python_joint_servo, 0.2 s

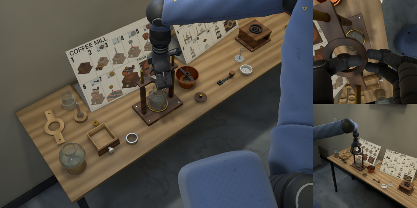R joints 115 51 -127 102 -71 14 -22, 748 -411 999, -4 2 -100, -94 35 4, 5, tips 0 -16 157, 15 11 159, -15 11 159. Torso joints 752. Base. Camera 51 143 2059, 47 -36 -81, -61 -79 0
arm.servo_j([1.999, 0.887, -2.210, 1.775, -1.239, 0.236, -0.381])
arm.gripper.move(0.005)
arm.move_thumb(0.000, -0.016, 0.157)
arm.move_index(0.015, 0.011, 0.159)
arm.move_middle(-0.015, 0.011, 0.159)
torso.move(0.752)
base.move(0.000, 0.000, 0.000)

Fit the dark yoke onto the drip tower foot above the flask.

arm.servo_j([1.992, 0.887, -2.210, 1.775, -1.234, 0.229, -0.381])
arm.gripper.move(0.000)
arm.move_thumb(0.000, -0.002, 0.148)
arm.move_index(0.015, -0.001, 0.152)
arm.move_middle(-0.015, -0.002, 0.152)
